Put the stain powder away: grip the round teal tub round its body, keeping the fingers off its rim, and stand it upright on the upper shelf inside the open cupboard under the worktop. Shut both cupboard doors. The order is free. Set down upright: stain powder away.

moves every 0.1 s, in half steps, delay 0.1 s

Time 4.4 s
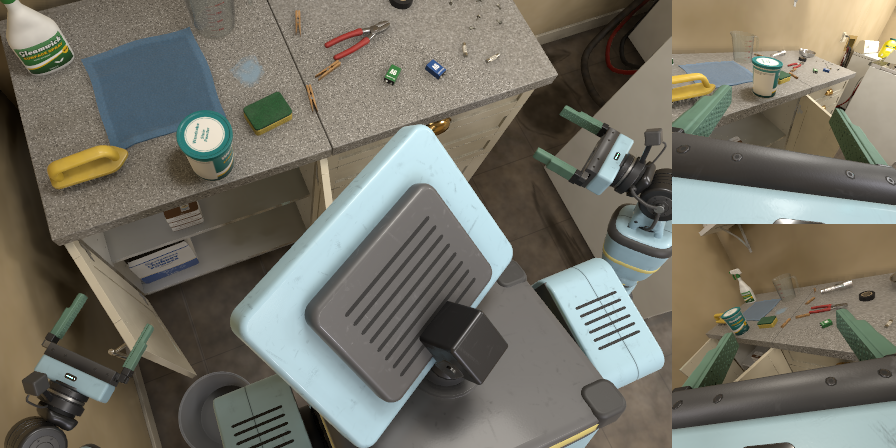C570 R612714369419506559559512580110e655778298 L427731289539507592592504460110e449771192

hold
L503506510
L508514528498500501500
L513524552494500502500
L520532575491500505500
L524538587491500505500
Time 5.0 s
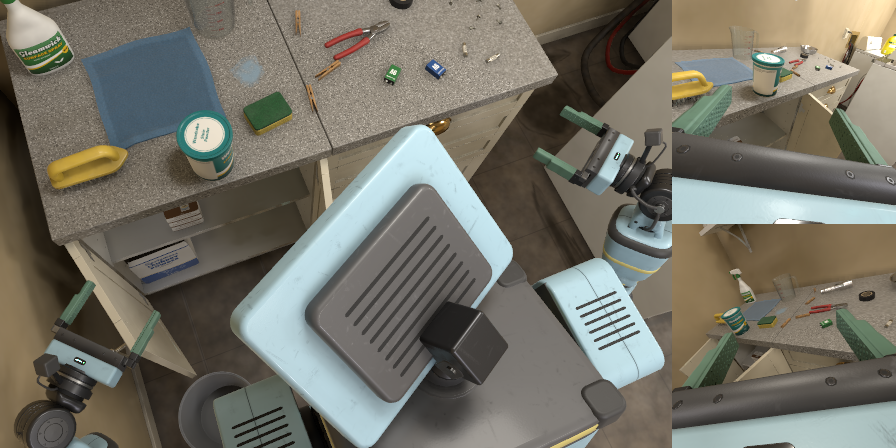C570 R612714369419506559559512580110e655778298 L429735297539510591592504460110e447770194

L525540594490500503500
L525540597488500505500
L525538600488500505500
L525536600488500505500e449478564
L525534600485500505500e454480576
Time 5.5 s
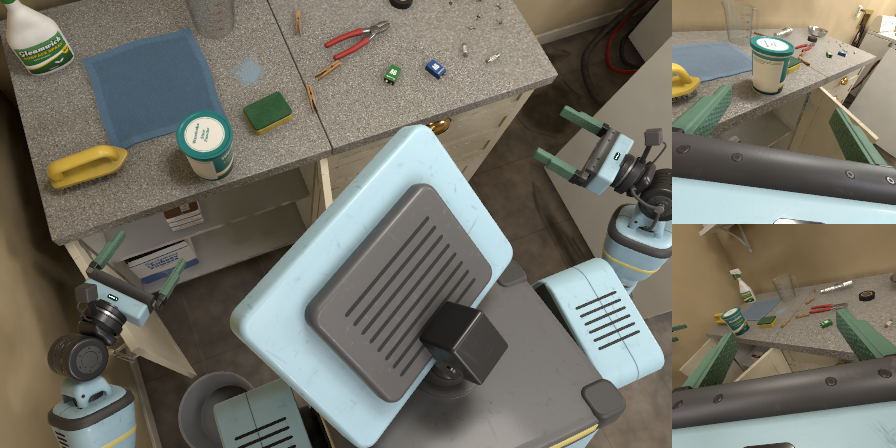C570 R612714369419506559559512580110e655778298 L436746323540521589591504459110e435766204

L523532601485500505500e460482586
L522530600485498505500e470488594
L521528598483498504500e483496601
L521524595483500504500
L516516581487500503500
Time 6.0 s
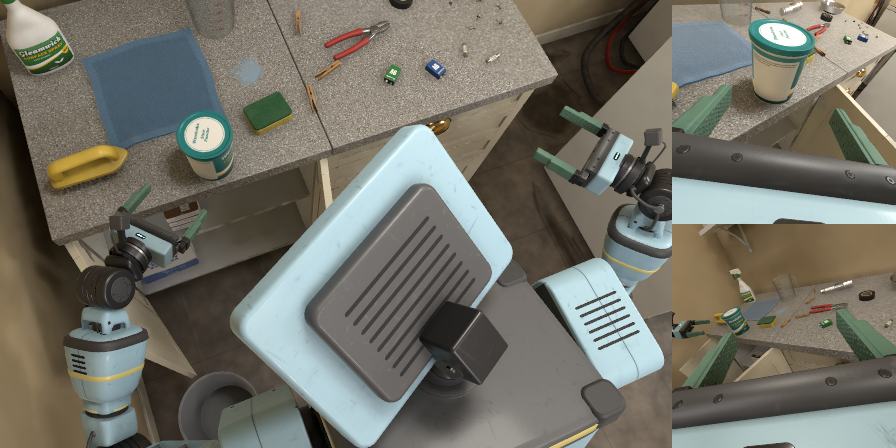C570 R612714369419506559559512580110e655778298 L442754349539535585591501458110e426762228

L514514559490498501500
L507506533493498501500
L503502513
hold
hold
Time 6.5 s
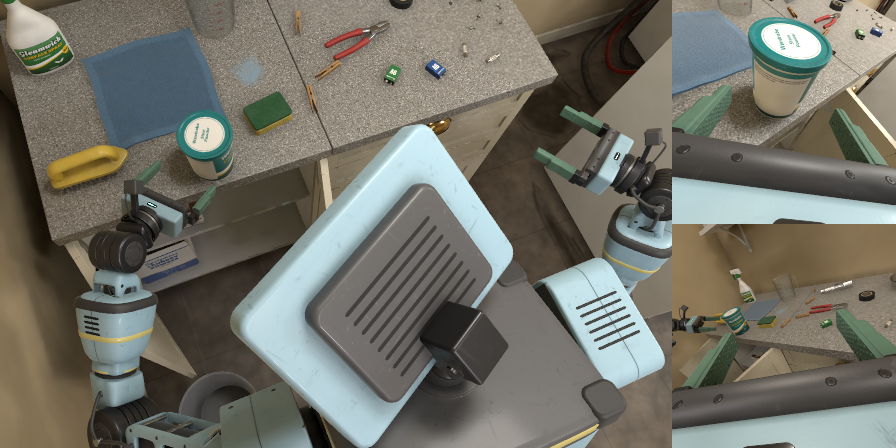C570 R612714369419506559559512580110e655778298 L444756360538541583591500459110e427762243

L500502503
L505510515503500500500
L511520528504500499500
L519532544506498498500
L524538556507498496500
L525540560507498496500
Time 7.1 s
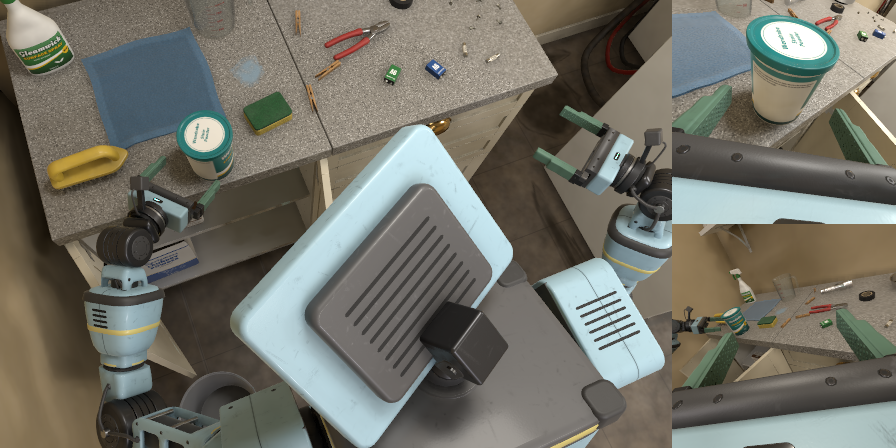C570 R612714369419506559559512580110e655778298 L446760366538538584591500459110e430765247

L522534557
L521526553502498499500
L520520546502498499500
L517516538
L513514528500500500480
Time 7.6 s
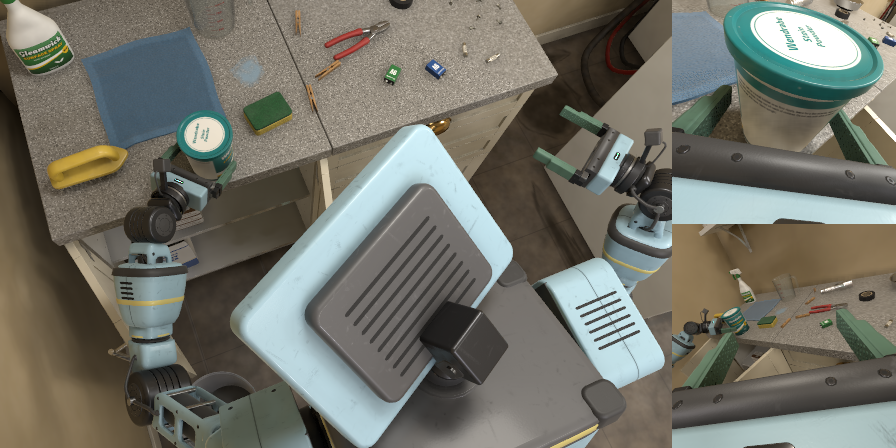C570 R612714369419506559559512580110e655778298 L453769381538534586592500460110e439769259

L506506516
L502502506
hold
hold
L500484497500500500492
L502470490
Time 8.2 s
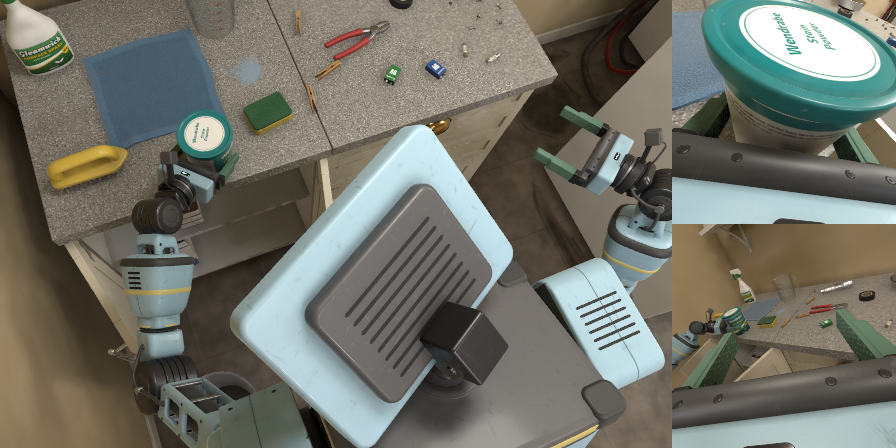C570 R612714369419506559559512580110e655778298 L454771385538534586592500460097e441769263

L514462467
L529470441e481508450
L540488424e484516432
L545504417
L548514414502504499500
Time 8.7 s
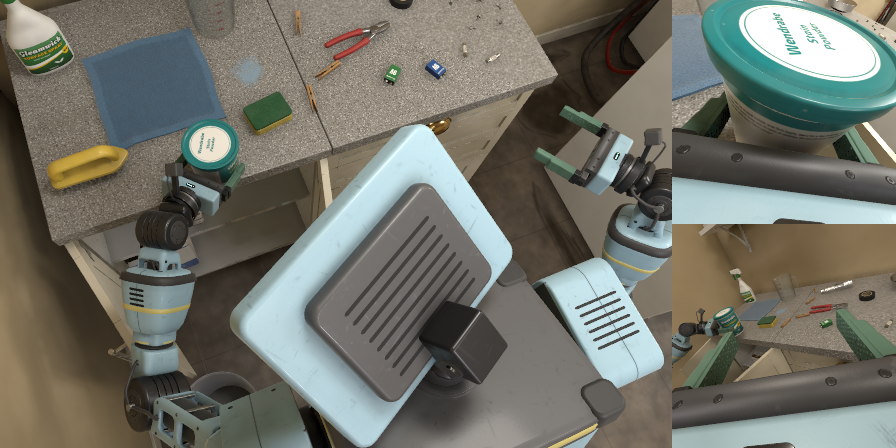C570 R612714369419506559559512580110e655778298 L460765374537535586592500460097e437771254

L551518418e519530426
L548530436e547544441
L545544454e567552456
L533542477e553538473
L520534493
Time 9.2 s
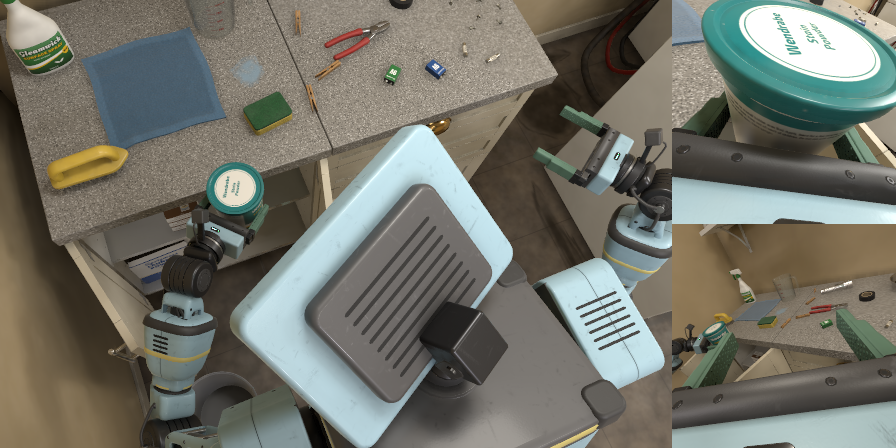C570 R612714369419506559559512580110e655778298 L472772355539534586591500459097e446780236

L510518499
hold
hold
hold
R500504500 L500502500
R498514501e509508492 L500512500e513520502
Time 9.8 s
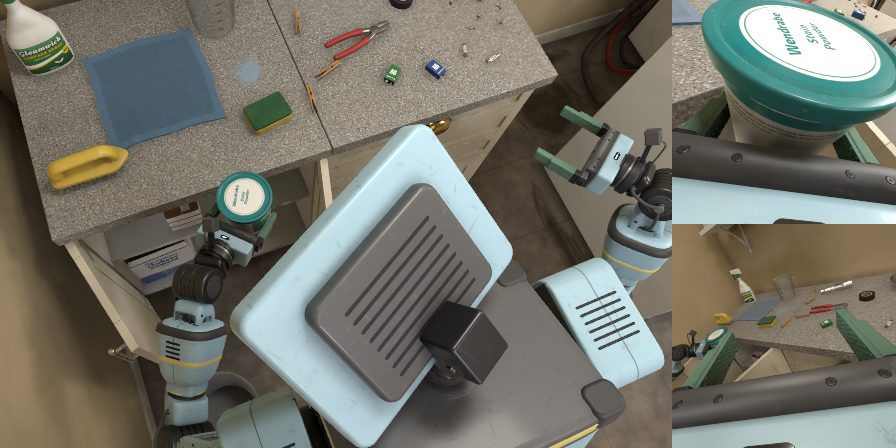C570 R612714369419506559559512580110e655778298 L475777354539534586591499459097e450783234

R498526501499500498500e518516490 L502526499e520540504
R500536500e521528490 L503538497497500500500e521554506
R502542499500500500500e515534490 L500540500e518556506
R500552500e508542485 L500548500e518558503
R500550500e505542488 L500548500e518556500
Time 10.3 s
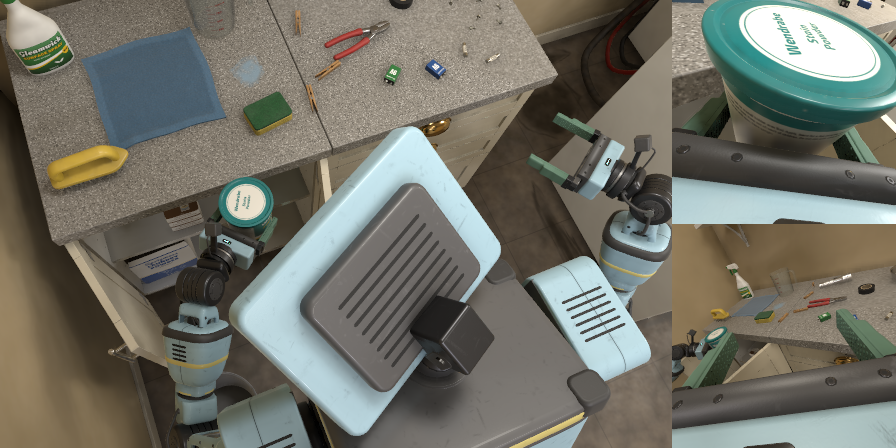C570 R612723369419507559559513580110e659783295 L475786354539536585591499459097e454793235

R500544500e506540492 L499542498e514552501
R502540499e507536496 L500536500e510548502
R502538499e507536496 L500534500e508546503
R500540500e505536496 L500536500e510546502
R499538498e505536496 L500536500e510544502
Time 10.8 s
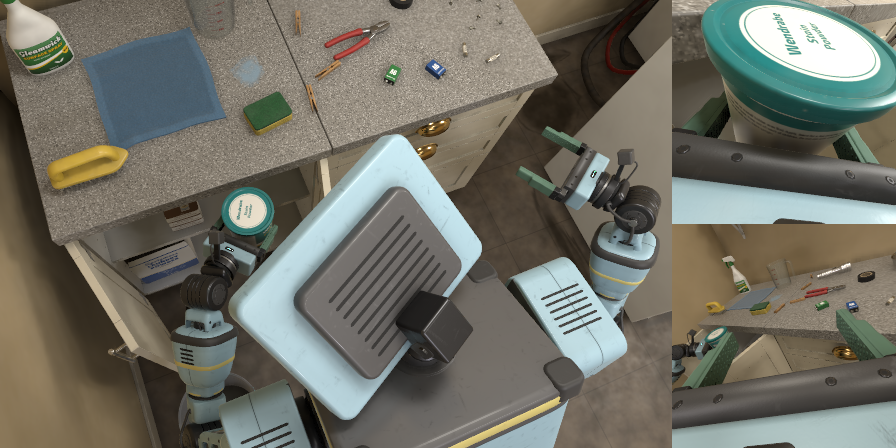C570 R612735369419507559559513580110e660794292 L475798354539535585591499459097e458807236

R499534498e506534498 L500534500e507542502
R500536500e505534496 L500534500503500500500e507542502
R500540500e502536496 L500536500e508544501
R502542499e500538494 L500538500e510544502
R502540499e502538496 L500538500e508544503
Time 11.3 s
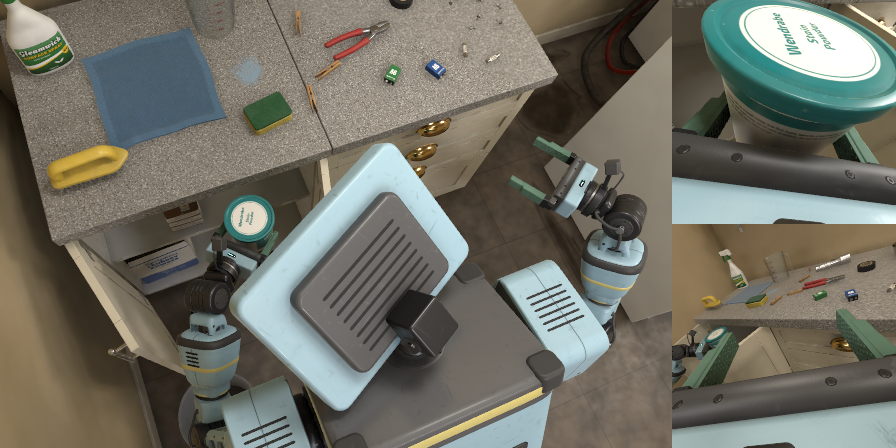C570 R612745369419507559559513580110e661804291 L475809354539535585591499459097e460819236

R500540500e503536495 L500536500e508544503
R500540500e503536495 L500538500e508544503
R500542500e500538494 L500540500e511544504
R500540500e500538494 L500538500e513544502
R502536499e502536496 L500534500e511544504
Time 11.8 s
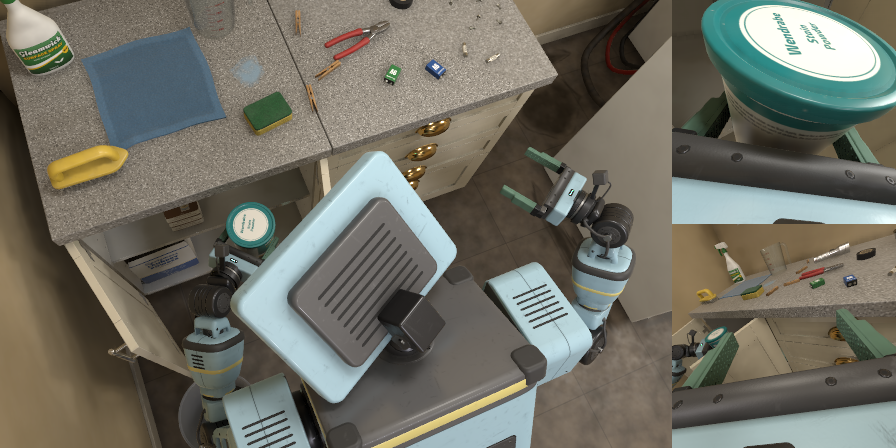C570 R612757369419507559559513580110e662814290 L475820354539535585591499459097e462831237

R502528499501500502500e507530499 L500526500e509544508
R500518497e508520501 L500514500e509534508
Re506506500 Le510516505
hold
hold
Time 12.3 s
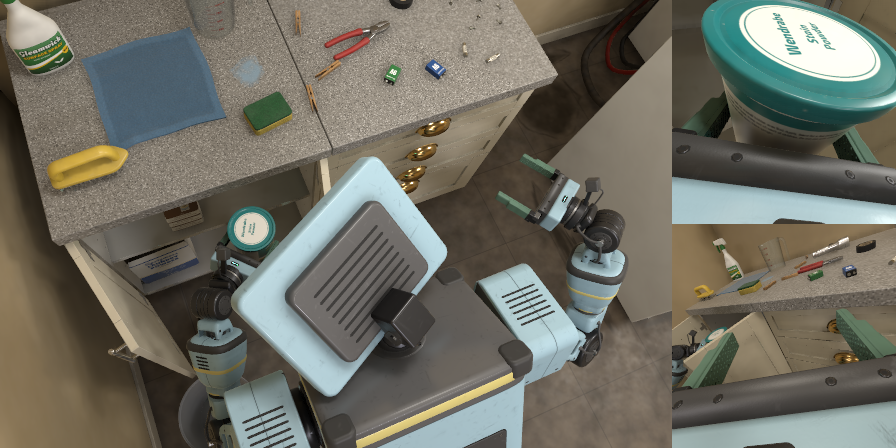C570 R612763369419506559559512580110e663820289 L475826354539535585591500459097e465840239

R500502500
hold
L500500503
L497508515501498502500
L495520531503496500500
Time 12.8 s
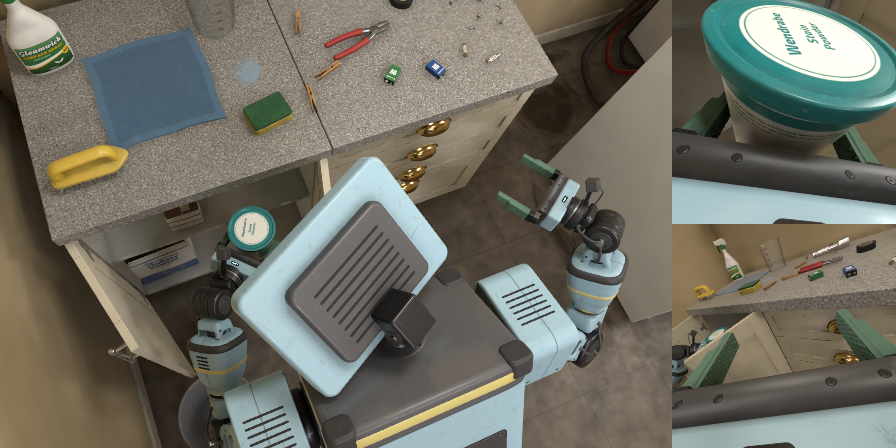C570 R612763369419506559559513580110e663820289 L475826355539535585591499459097e465840239

L492534552502494499500
L487542569500492500500
L487548580500490500500
L486550583500490500500
L483552582500488500500
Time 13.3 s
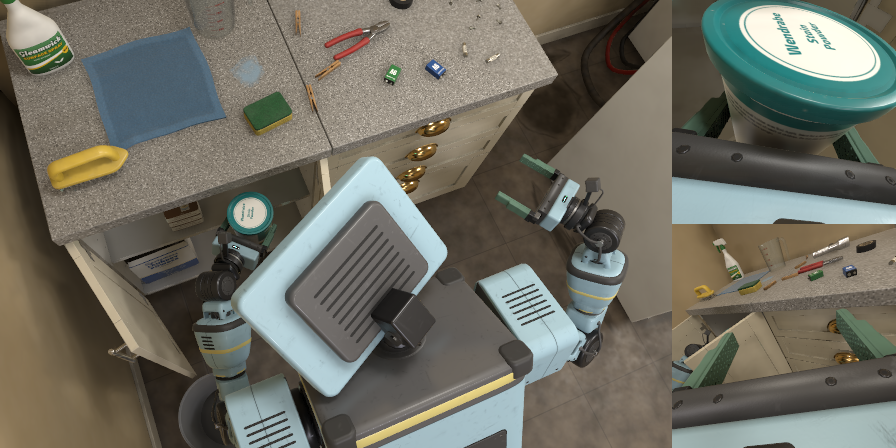C570 R612763369419506559559513580110e663820289 L473836370534534588593500464097e469840250

L483550582500488500500
L483550582500488500500
L482548584500488500500
L479550583500488500500e498474572
L479548583500488500500
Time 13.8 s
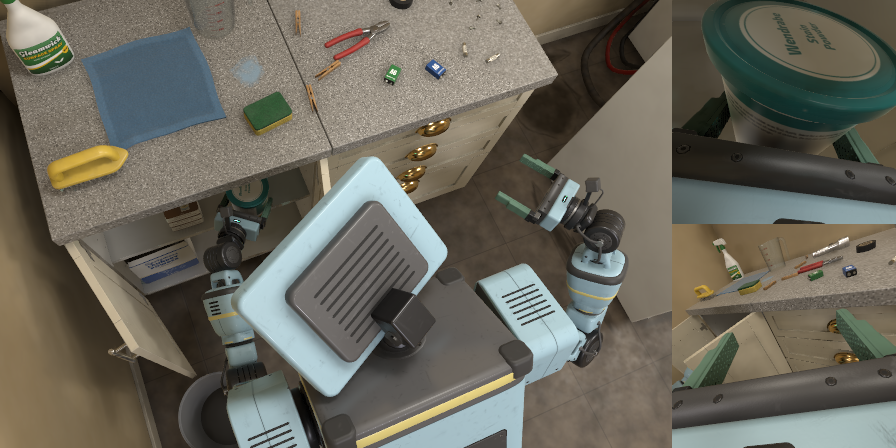C570 R612763369419506559559513580110e663820289 L468850392525534591596500474097e473837268

L481546577500490500500
L489542567501492502500
L496534548
L500524531500498500500
L500510516
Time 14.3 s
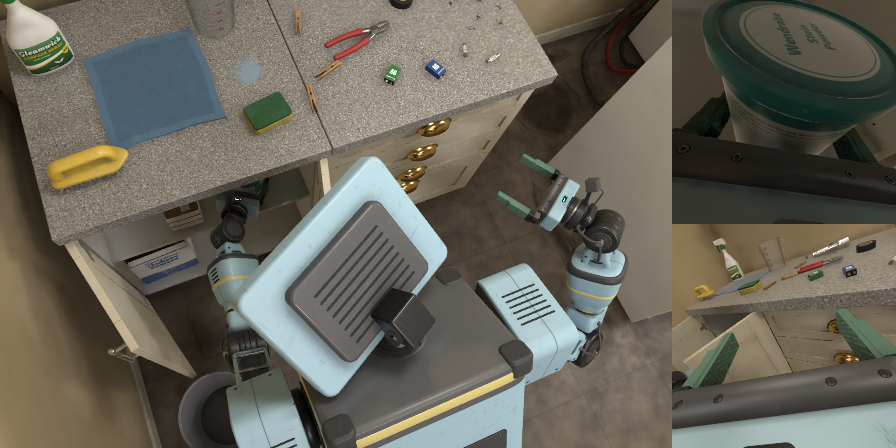C570 R612763369419506559559513580110e663820289 L465863411518534592598500481097e472827287

hold
L499498498
hold
hold
L500502500
L500508500
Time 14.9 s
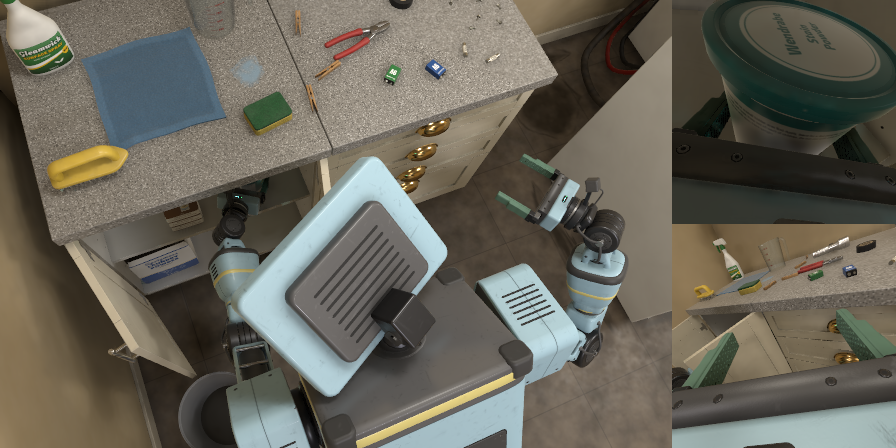C570 R612763369419506559559513580110e663820289 L465864413518534592598500481097e472825290

L500510500
L500508500
L500508500
L500510500
L500510500
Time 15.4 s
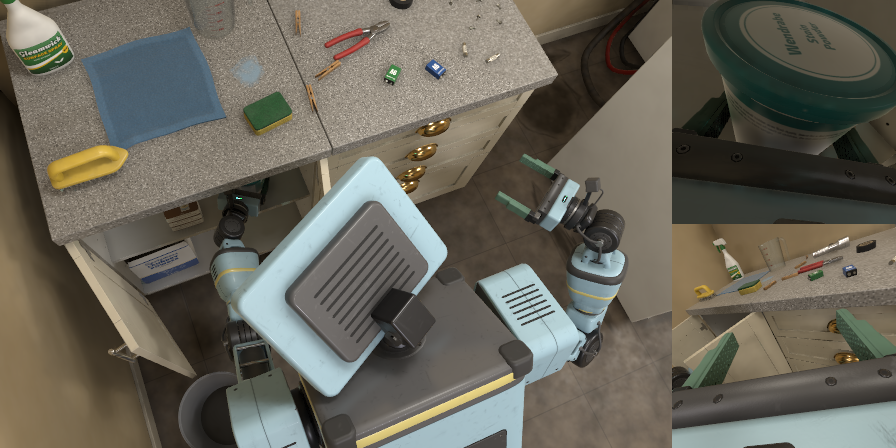C570 R612763369419506559559513580110e663820289 L465867413518534592598500481097e473824291

L500498500500500500500
L502498499
hold
hold
hold
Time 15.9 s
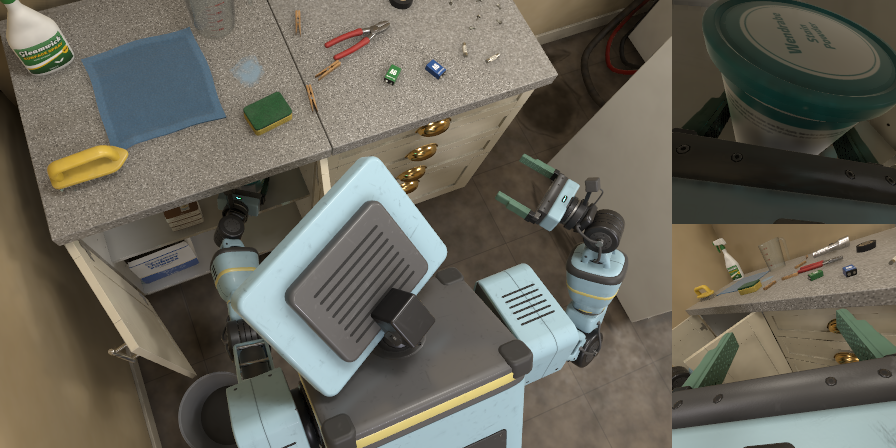C570 R612763369419506559559513580110e663820289 L465867413518534592598500481097e473824291

hold
L500500500500500500513
hold
hold
L500504497
hold
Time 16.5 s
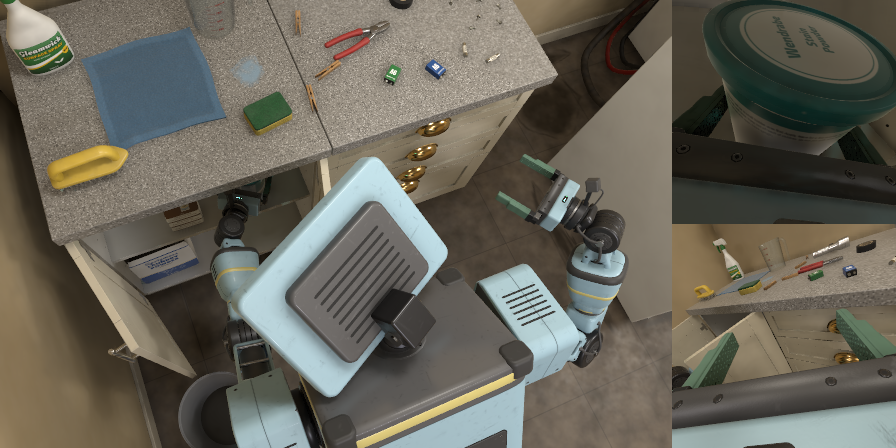C570 R612763369419506559559513580110e663820289 L465867413518534592598500482110e473824291

L497500484
L494496465
L489494438
L485490418
L483490406
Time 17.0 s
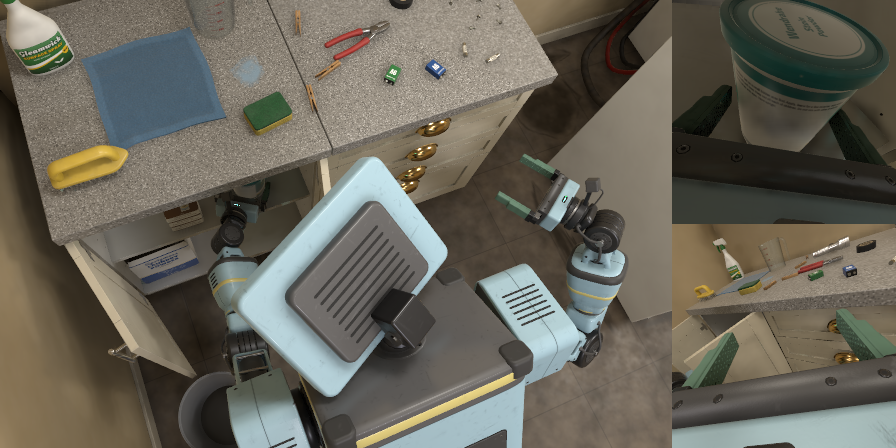C570 R612763369419506559559513580110e663820289 L464866406517534592598500482110e472830282

L482490402498498501470
L481492398496496501500
L480496393493492501460
L479500392491490502460
L479502392490490501460
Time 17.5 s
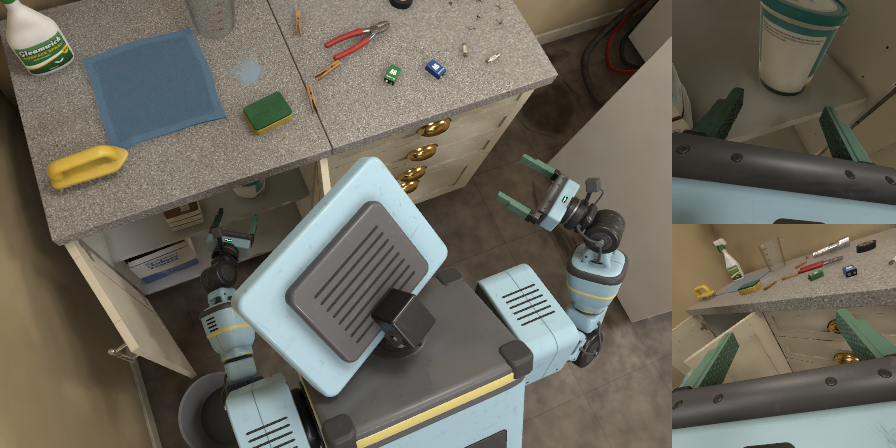C570 R612763369419506559559513580110e663820289 L459864379514538592599500485079e474840255

L479502392490488501460e518506404
L479502392490488501460e519500405
L479502392490488501465
R500500500500500500485 L479504392490490501500
R487510500499496496500 L478504390490488501500
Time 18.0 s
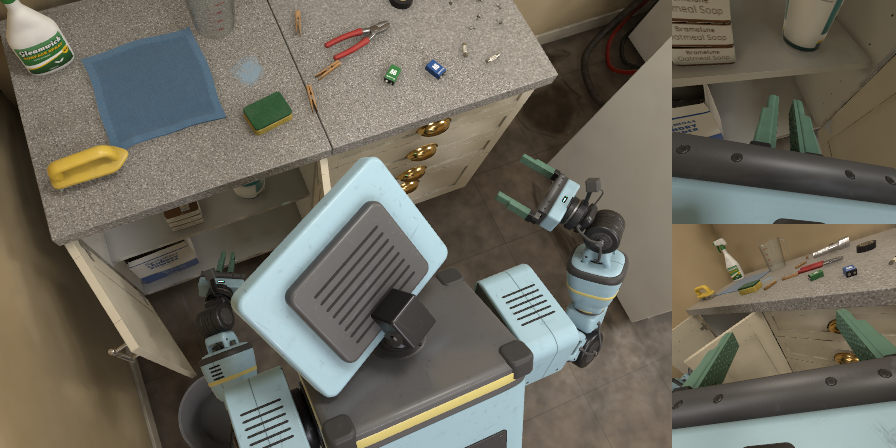C570 R612763369419506559559513580110e663820289 L453864349504546589600500496007e480842230

R469522500496492493460 L479502392492488499500
R446538501493486485468 L480502391490488498500e518470411
R426554500492480478460 L479504392489490499500
R413564500492476472465 L477504393490490501500
R411568500492476472460 L475502393492490499500
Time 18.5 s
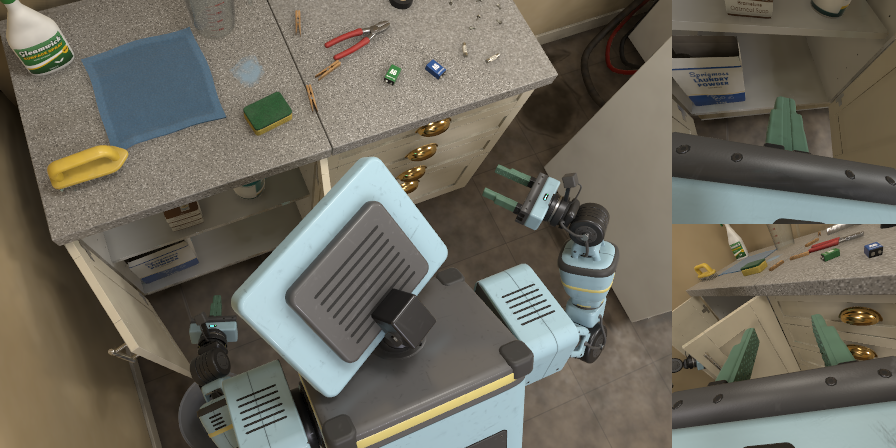C570 R601771369415517550552510585053e666817292 L447864319495555584600500506000e485835205

R409566498494476474462 L467502394492490499500
R408566497494474474500 L461504396492490499500
R411562497495476473500 L456504406494492500500e482440429
R420558495496478474500e512444585 L451504415496494498500e470440437
R425554493498482476500e482476584 L448504423
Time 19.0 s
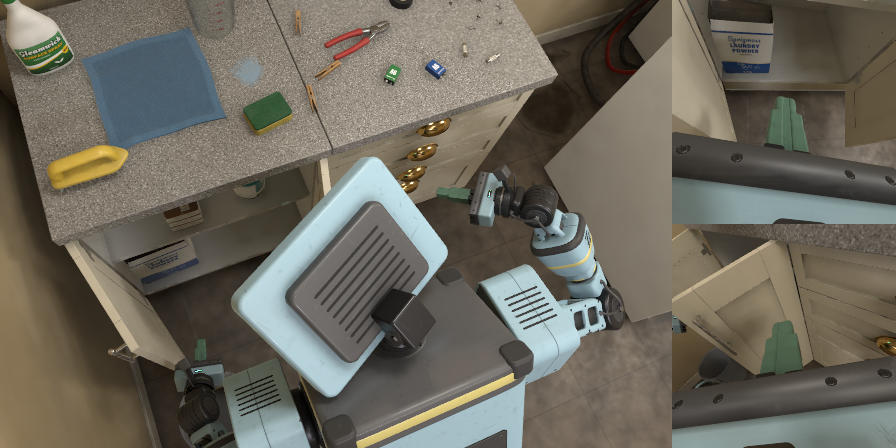C570 R576788369413541528533504594000e673805308 L438865292488560579599501515000e486821184

R426552490498484476500e454510584 L442504429500498500500
R419550485498484476500e436522586 L431504435501496502500
R414546476498486476500e422526585 L420504452503496500500
R411544466498490476500e407532579 L411502476506496500500
R410536453496498477500e395538568 L413502511507496502500
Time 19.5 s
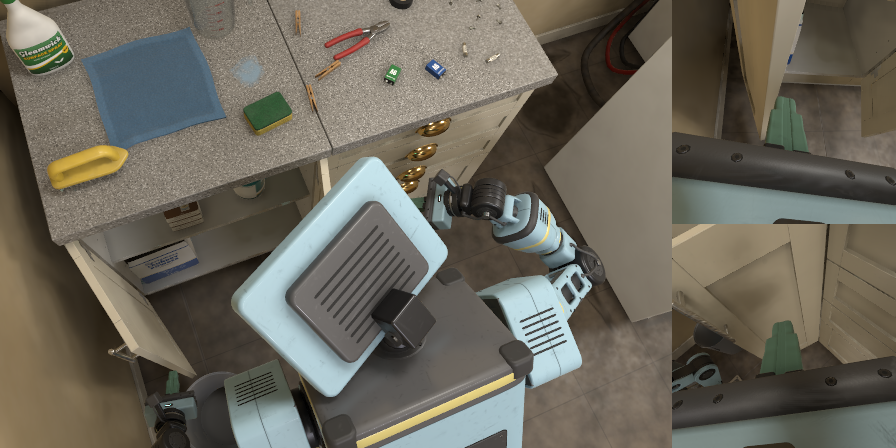C570 R555803365422561514518501598000e661806330 L421866274485561578598500518000e474807174

R414528445497504479500e385538556 L424502541510496502500
R417520449499506483500 L459500553508496501500
R420516458497504487500 L494500555504496502500
R429508472498504494500 L529500549501498502500
R433504486500504500500 L550498547
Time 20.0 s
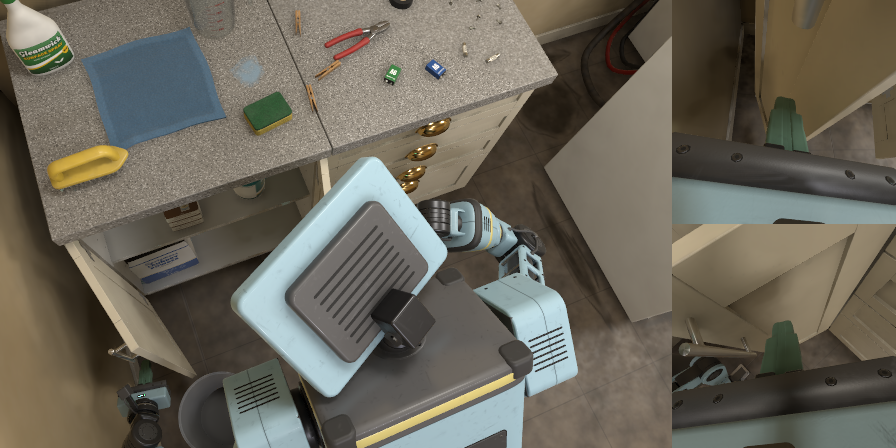C570 R532810352434574513520500598000e631815344 L406866283482555581598500522000e464813182

R425502493501514504500 L567500554503500500500e539538522
R415504496501524507500 L574500566
R406506501502530512500 L574500574503500500500
R409506507503532510500 L569498581503500500500
R415504517505530509500 L562498589503500500500
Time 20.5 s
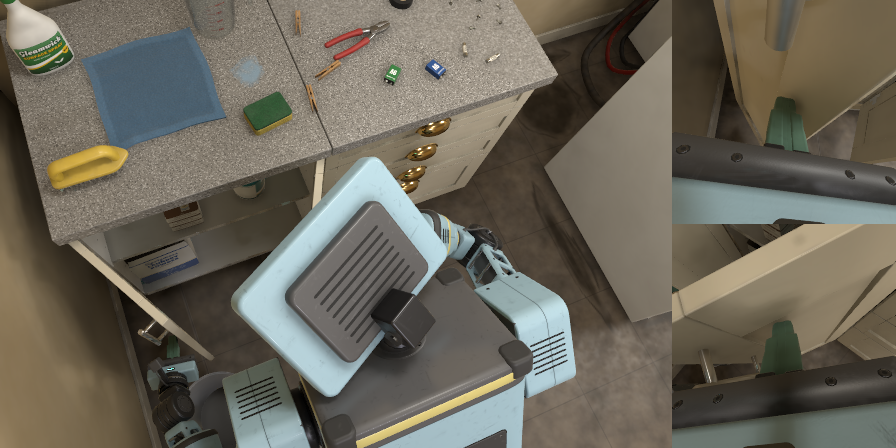C570 R510811350434571525535500594000e607820345 L423866299481553582598500522000e474824190

R419504525505530509500e432494497 L553500594
R427506531505528509500e446474514 L545500596503500500500
R434504533505526509500e463446542 L535500594e550542599
R440504535505524509500e470424560 L525500591501500502500e546536603
R447504537504522507500e470418557 L519500587
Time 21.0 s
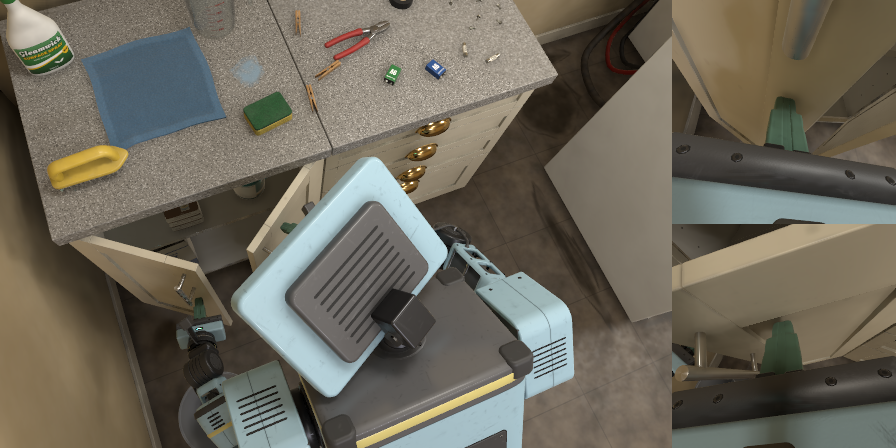C570 R489812356438565545559500581000e589815347 L437866324481551584598500522000e488838213

R456504538504520505500e468424543 L511500580503500500500
R462504535504518505500e468436530 L505500574
R470504533504516505500e472448519 L502500567
R473502531503514503500e472458511 L498500559
R476500528503512503500e474466506 L495498549501500502500
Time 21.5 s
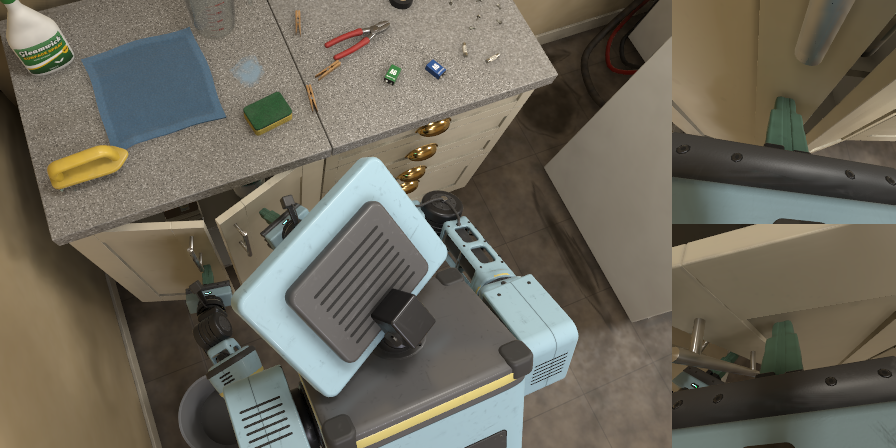C570 R478813366444559559573500569000e581796357 L440866345481550584598500522000e491843234

R480502525503510503500e477474504 L495500544
R484502521503510503500e480480501 L494500539
R487502519501510502500e482482500 L493498535
R487502519503508500500e483484499 L492500531502500499500
R487502519503506500500e484484500 L492500531
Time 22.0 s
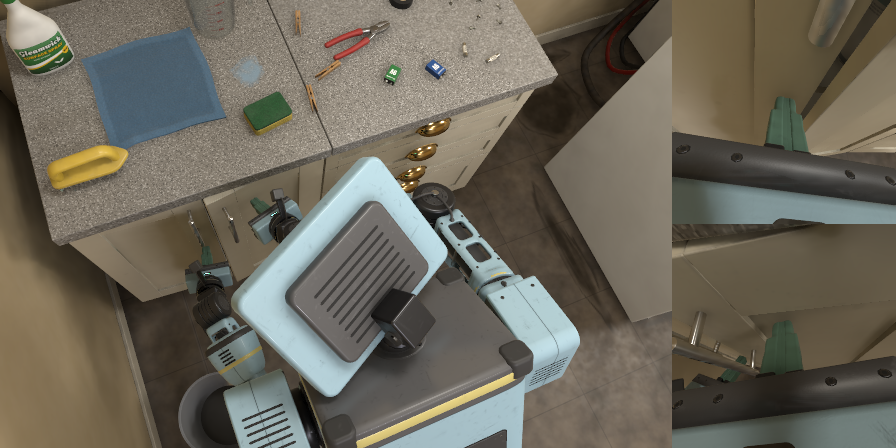C570 R473813373449556565579501561000e574789358 L438866357481549585598501522000e489843245

R488500520501508502500e486486499 L491500529
R490502516501508502500e487488498 L492500528
R493500511
L498500504
hold
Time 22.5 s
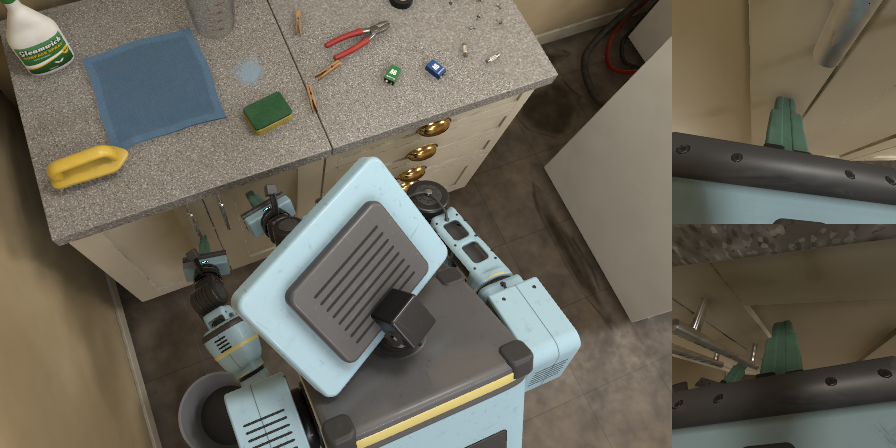C570 R470814377453555569583500556000e571786358 L436866364481549585598500522000e487842252

hold
R511498485500500500518e505488506 L504498483501500502518
R522494468500500500540e509472513 L509494464501500502540
R534488447500500500540e508454519 L513492439500500500540
R544488434500500500540e506440519 L518490422500500500540
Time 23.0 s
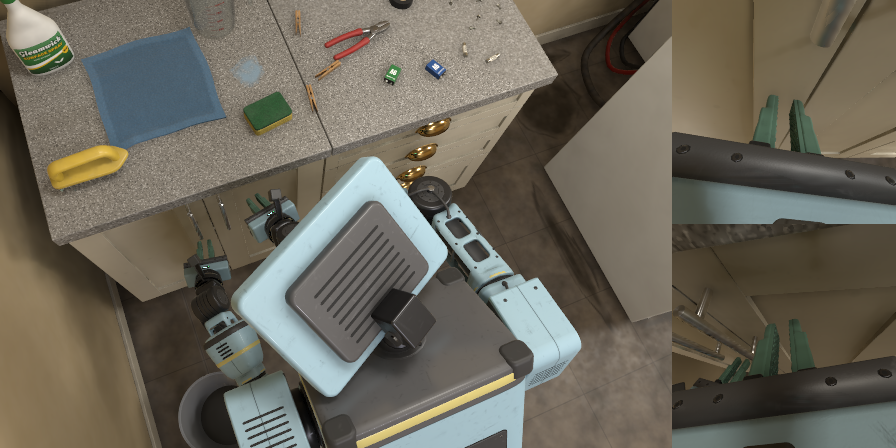C570 R473813373453554569583500556020e572783359 L438865359481548585598501522022e488842248

R548488427500500500540e500434516 L520488415500500500540
R548488430500500500540e497444508 L519488418500500500540
R537492445499500498540e494464502 L515492435500500500540
R526494462499500498539e492472499 L511494457500500500538
R513498481e494484500 L504498480
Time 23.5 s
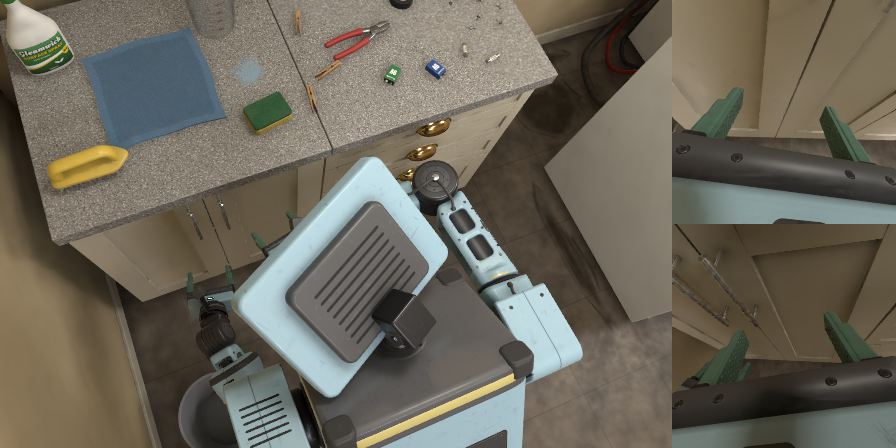C570 R484810356452554569583501556092e572769363 L442863339480549585598501522094e494842229

hold
hold
L500502500
hold
hold
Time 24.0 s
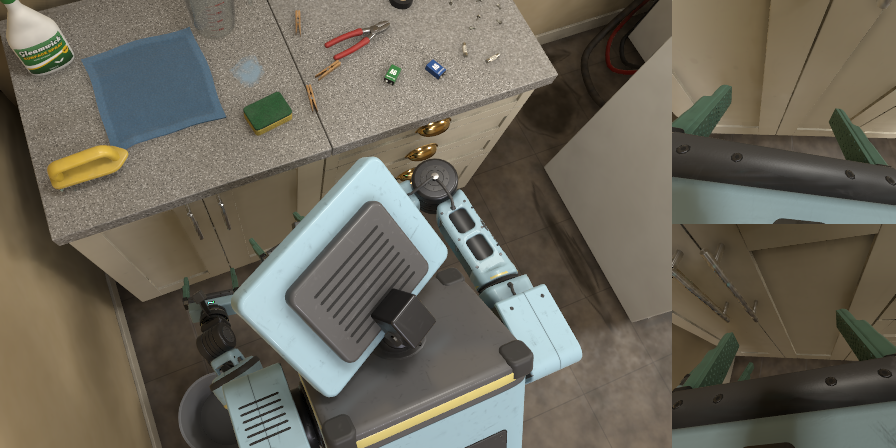C570 R485810354453555569583500556110e572767363 L442863337480549585598501522110e495841226

R500500500
hold
hold
hold
hold
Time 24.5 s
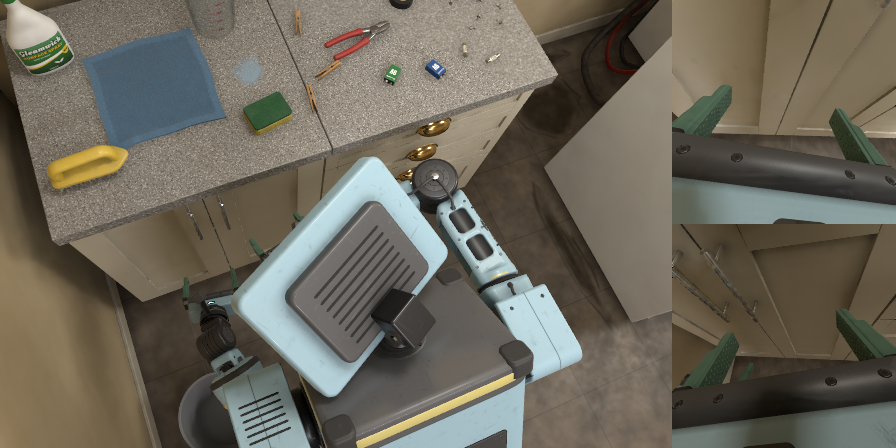C570 R485810354453555569583500556110e572767363 L442863337480549585598501522110e495841226

done
